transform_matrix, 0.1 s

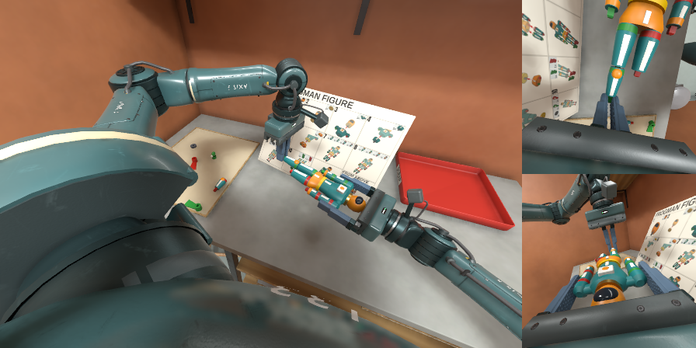R 437 174 156, -11 99 6, 99 11 1, 102. L 433 345 172, 1 2 -100, -99 -11 -1, 7. Base. Head 47 44. Camera 86 60 526, 49 53 -69, 73 -68 0
right matrix: -0.003 0.994 -0.109 0.437 -0.057 0.108 0.992 0.174 0.998 0.009 0.057 0.156; gripper: 0.102
left matrix: 0.113 -0.994 0.010 0.433 -0.993 -0.113 0.020 0.345 -0.018 -0.012 -1.000 0.172; gripper: 0.007
base: 0.000 0.000 0.000
head: 0.819 0.767

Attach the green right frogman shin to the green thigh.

right matrix: -0.003 0.994 -0.109 0.436 -0.060 0.108 0.992 0.177 0.998 0.009 0.059 0.157; gripper: 0.092
left matrix: 0.113 -0.994 0.011 0.433 -0.994 -0.113 0.007 0.340 -0.006 -0.011 -1.000 0.172; gripper: 0.000
